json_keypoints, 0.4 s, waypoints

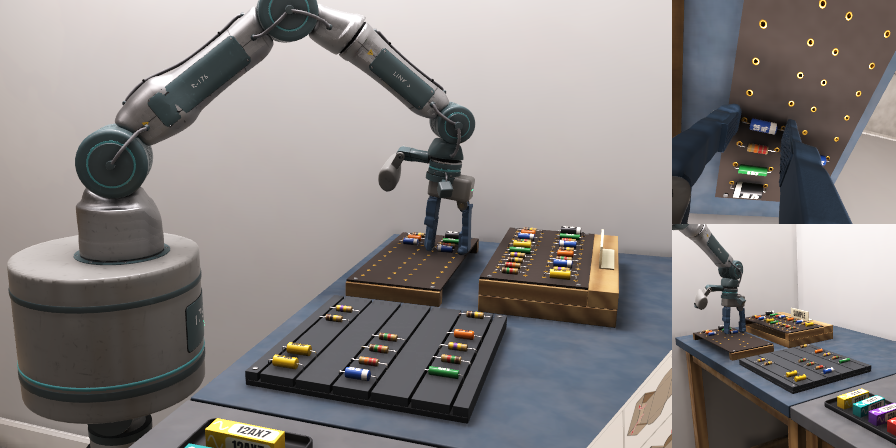R 632 95 25, -11 5 -99, -91 40 12, 53. Camera 392 -1283 394, 3 97 -23, 100 -3 -1
{"arm": {"points": [645.9, 89.4, 143.7, 665.6, 81.0, 20.1, 599.3, 110.0, 29.1]}}

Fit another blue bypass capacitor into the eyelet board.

{"arm": {"points": [646.2, 88.1, 156.0, 671.3, 77.4, 31.7, 594.1, 110.8, 42.1]}}
